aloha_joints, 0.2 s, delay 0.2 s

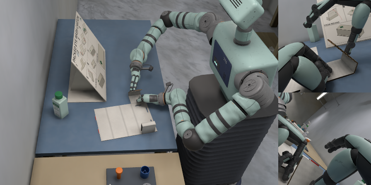R joints 40 65 -59 104 -8 27 53, 461 -116 71, 25 66 -71, 25 66 71, 81, tips 11 -12 102, 18 89 104, 4 89 106. L joints 55 20 -86 104 129 91 -78, 432 -99 11, 41 -55 -73, -91 -19 -37, 0, tips 18 -37 68, 14 -41 105, 5 -37 63. Torso joints 229. Base. Camera 729 948 1147, -19 -68 -71, -98 20 7
[0.955, 0.341, -1.492, 1.820, 2.255, 1.594, -1.363, 0.00, 0.018, -0.037, 0.068, 0.014, -0.041, 0.105, 0.005, -0.037, 0.063, 0.707, 1.127, -1.027, 1.821, -0.145, 0.464, 0.927, 1.00, 0.011, -0.012, 0.102, 0.018, 0.089, 0.104, 0.004, 0.089, 0.106, 0.229, 0.000, 0.000, 0.000]

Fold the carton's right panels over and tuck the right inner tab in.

[0.952, 0.337, -1.494, 1.809, 2.263, 1.588, -1.359, 0.00, 0.018, -0.037, 0.068, 0.014, -0.038, 0.104, 0.005, -0.036, 0.063, 0.713, 1.107, -1.031, 1.825, -0.141, 0.439, 0.932, 1.00, 0.013, -0.008, 0.104, 0.017, 0.089, 0.104, 0.004, 0.089, 0.106, 0.228, 0.000, 0.000, 0.000]
